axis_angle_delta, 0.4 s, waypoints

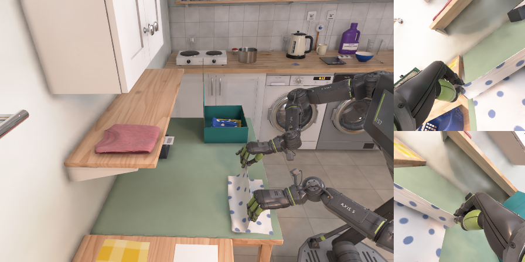R 586 -58 915, 48 0 -88, 88 -1 48, 0, tips 15 43 124, 22 50 126, 5 47 126, -12 47 122, -28 87 110. L 588 201 910, 47 1 -88, -88 -1 -47, 0, tips 13 -42 122, 22 -48 125, 5 -46 125, -13 -47 121, -28 -49 109. Base. Camera 727 852 1625, 6 -86 -51, -100 -5 -3

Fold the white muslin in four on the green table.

right position: -2.3 0.0 -2.1; rotation: -0.01 -1.00 0.07 3.9; thumb: 0.6 3.7 -2.2; index: -0.4 -2.3 -1.2; middle: 0.0 -1.1 -0.6; ring: 0.0 0.0 0.0; little: 0.0 0.1 0.0
left position: -2.4 -0.1 -2.0; rotation: 0.00 -1.00 0.00 3.7; thumb: 0.6 -3.0 -1.7; index: -0.4 2.2 -1.2; middle: 0.0 1.0 -0.6; ring: 0.0 0.0 0.0; little: 0.0 0.0 0.0
base: 0.0 0.0 0.0
